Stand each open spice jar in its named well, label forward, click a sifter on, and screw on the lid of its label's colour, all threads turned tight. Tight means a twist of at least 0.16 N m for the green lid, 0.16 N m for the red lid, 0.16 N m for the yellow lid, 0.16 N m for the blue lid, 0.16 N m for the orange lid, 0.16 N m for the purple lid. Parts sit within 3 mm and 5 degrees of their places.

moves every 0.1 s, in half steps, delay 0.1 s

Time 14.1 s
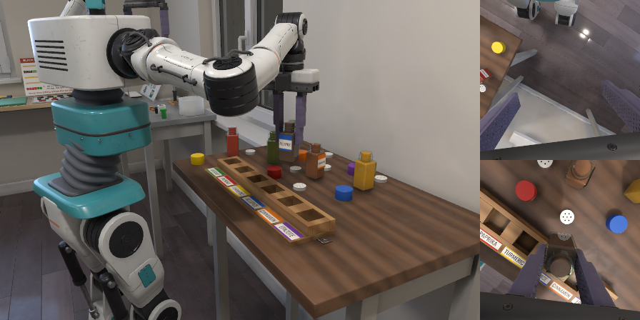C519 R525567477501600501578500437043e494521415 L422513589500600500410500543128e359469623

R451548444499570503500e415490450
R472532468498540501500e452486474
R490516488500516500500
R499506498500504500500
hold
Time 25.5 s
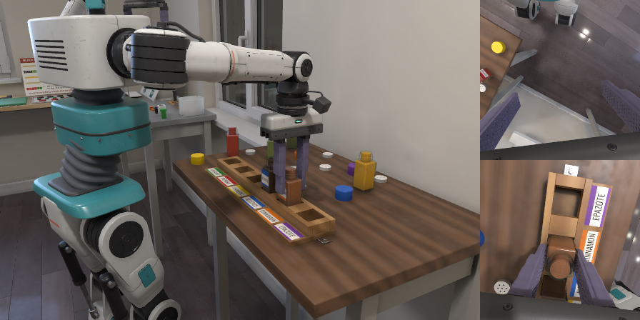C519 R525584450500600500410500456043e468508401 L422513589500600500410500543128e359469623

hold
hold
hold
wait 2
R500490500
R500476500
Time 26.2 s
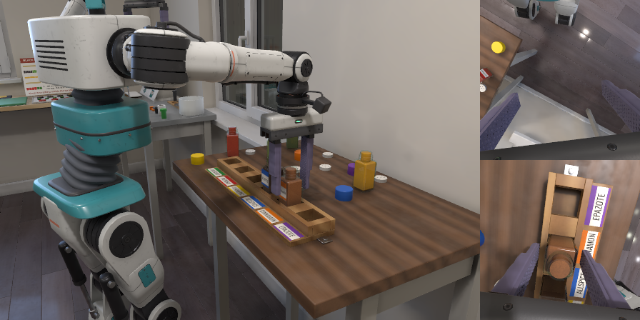C519 R525584450500600500410500456065e468508401 L422513589500600500410500543128e359469623

R500452500
R501428502e500504500
R505424504500496500500e509504503
R514436510500486500500e524504508
R538462525498466501500
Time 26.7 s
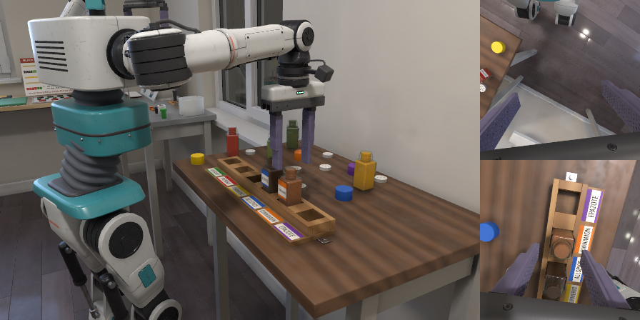C519 R526568450500600500411500454065e468508401 L422513589500600500410500543128e359469623

R566486543498444501500
R584498555500428500500
R593500561500420500500
R595500562500418500500
R597500563501416497500
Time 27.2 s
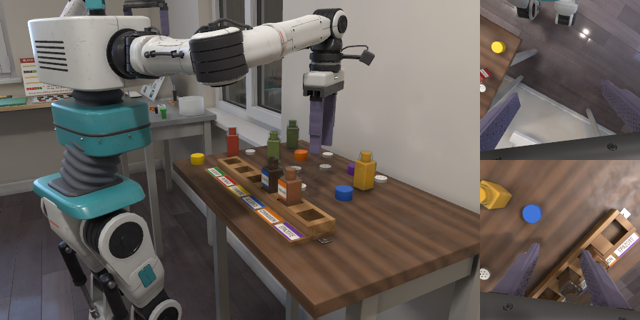C519 R546564464499600500455499411065e490508411 L422513589500600500410500543128e359469623

R597504563501416497500
R595510562501416497500
R590514558501422497500
R581516550501432497500
R555514533501454497500
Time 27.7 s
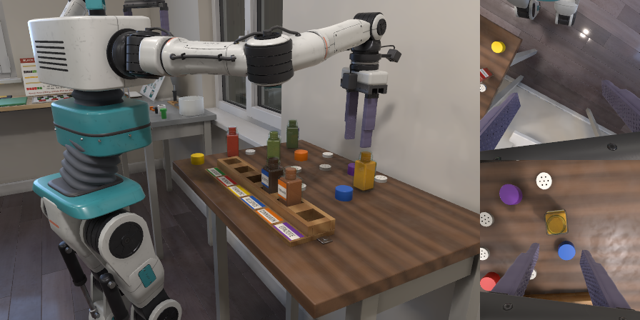C519 R571567481499600500530501405065e512511433 L422513589500600500410500543128e359469623

R530508516499476496500
R513502506499490496500
hold
hold
hold
hold
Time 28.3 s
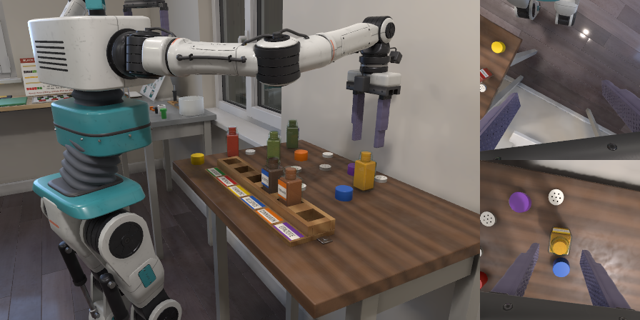C519 R577568484500600500546500411065e516513442 L422513589500600500410500543128e359469623

R500506500
R500528500
R502550499e499504496
R502568499e501504497
R500574500500498500500
R500558500
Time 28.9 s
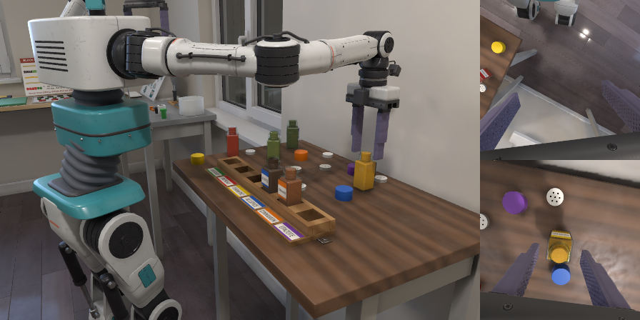C519 R578578484500600500546500411065e516514441 L422513589500600500410500543128e359469623

R501532502500500500471
R500514500
hold
R500502500
hold
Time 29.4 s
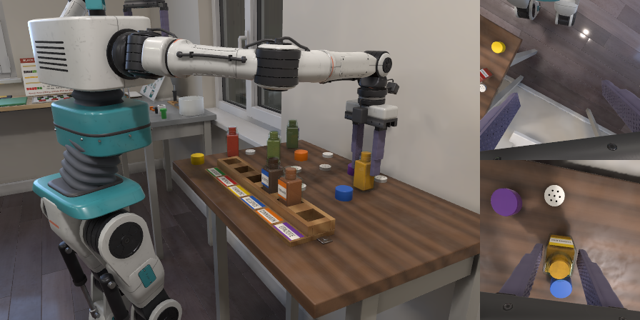C519 R577587484500600500547500411043e516515441 L422513589500600500410500543128e359469623

hold
R493490500500492500492
R484476501500480500500
R465450501502454499500
R445430500501428502500
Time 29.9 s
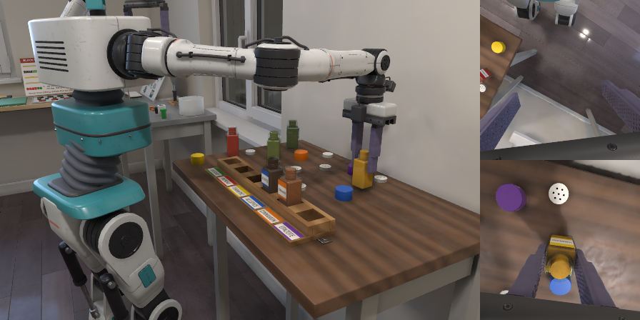C519 R576585484500600499553499415043e515515440 L422513589500600500410500543128e359469623

R431434500501412502500
R423454500499404503500
R422474501499400503500
R422490501499400503500
R422498501501400502500
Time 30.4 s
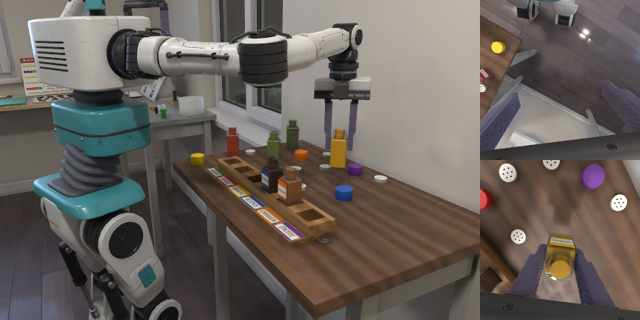C519 R557571484501600500598499482043e508511428 L422513589500600500410500543128e359469623

R419500500501398502500
R419500500498398501500
R422500501498400501500
R423500503499400503500e476498475
R422498501499400503500e475502476
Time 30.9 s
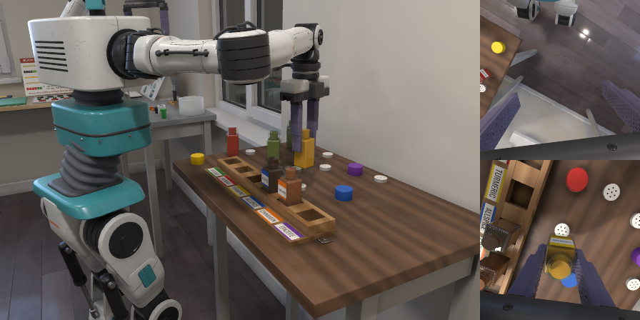C519 R533571485501600500563500578043e498509417 L422513589500600500410500543128e359469623

R422498501501400502500
R423502500499402503500
R429510501498408501500
R438518500500418500500
R457524500501444502500
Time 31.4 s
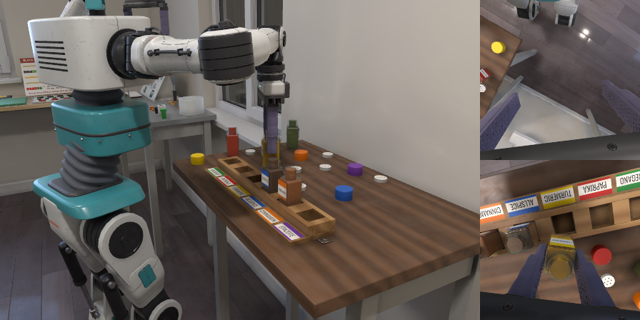C519 R514572485501600500484500599043e492508413 L422513589500600500410500543128e359469623

R478524500499472503500
R493514500498490501500
R498504501500498500500
hold
hold
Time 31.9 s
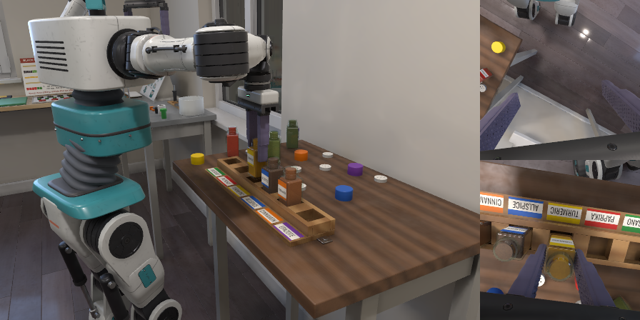C519 R508577485500600500457500590043e491507412 L422513589500600500410500543128e359469623

hold
R500500500
R498504501
R497508499
R498508501
R500508500
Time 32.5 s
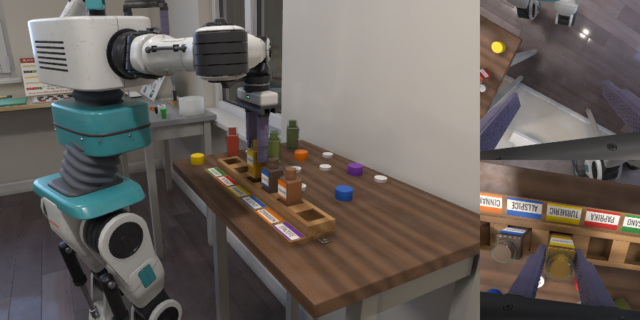C519 R508578485500600500457500590043e490507412 L422513589500600500410500543128e359469623

R500508500
R500510500
R500510500
R500508500
R500508500
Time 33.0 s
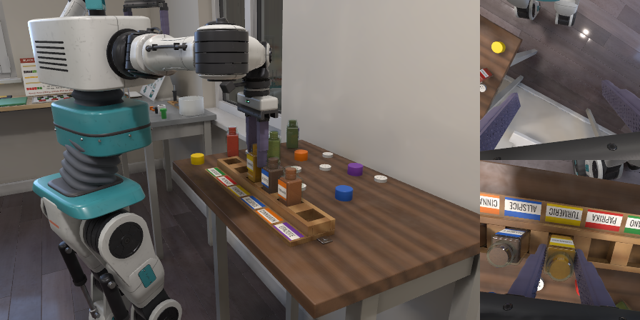C519 R508581485500600500457500590043e491507412 L422513589500600500410500543128e359469623

R500510500
R500510500
R500508500
R500506500e501506502
R500504500e501506502
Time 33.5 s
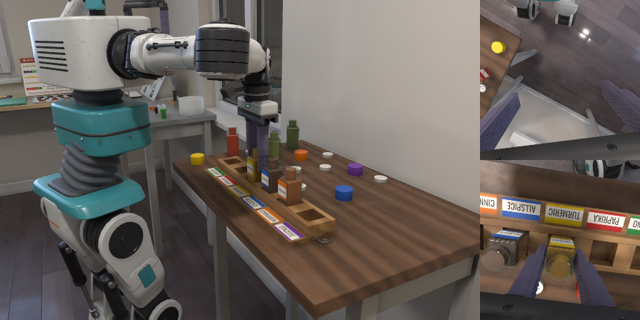C519 R508583485500600500457500590043e491506412 L422513589500600500410500543128e359469623

Re500502500
hold
hold
R500500500500500500522
hold
hold
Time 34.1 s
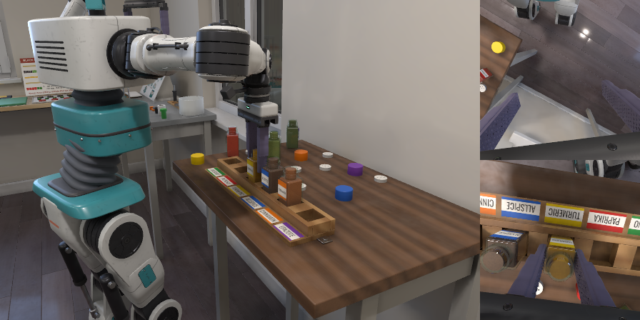C519 R508584485500600500457500590043e491507412 L422513589500600500410500543128e359469623

hold
hold
hold
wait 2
R500492500
R500478500
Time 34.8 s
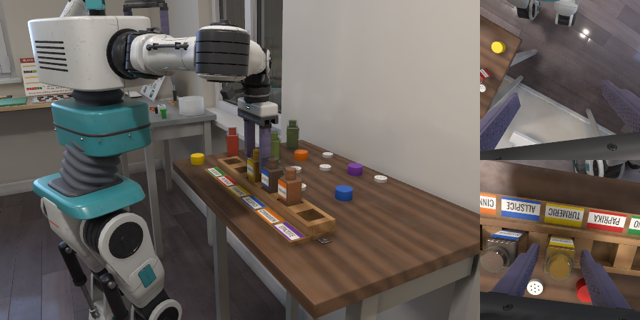C519 R508584485500600500457500590065e491507412 L422513589500600500410500543128e359469623

R500450500
R499426503500502500500
R503414512500514500500
R509416528500534500500
R516442554498562501500
